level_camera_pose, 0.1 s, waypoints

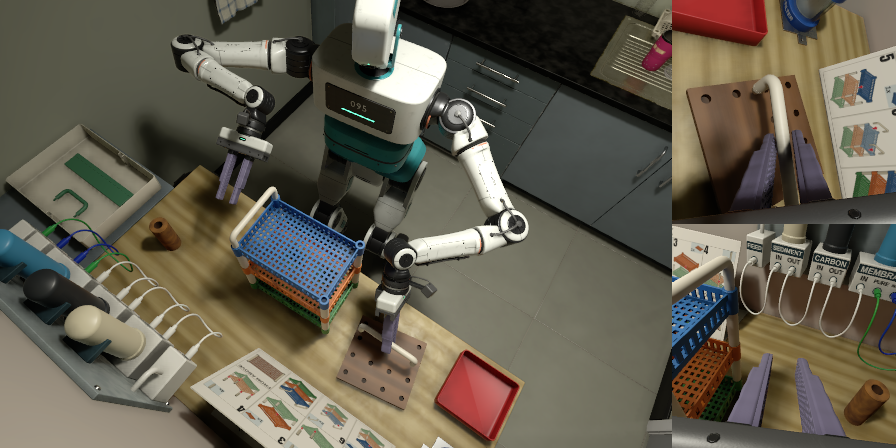R -268 892 550, -33 50 -80, -93 0 38, 28. L 148 1061 216, -4 77 -64, -46 -58 -67, 20. Base. Camera 1163, 1 88 47, 100 -1 0
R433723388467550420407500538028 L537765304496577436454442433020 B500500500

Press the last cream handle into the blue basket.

R433723388467551421408500539028 L534756306477577440437441449000
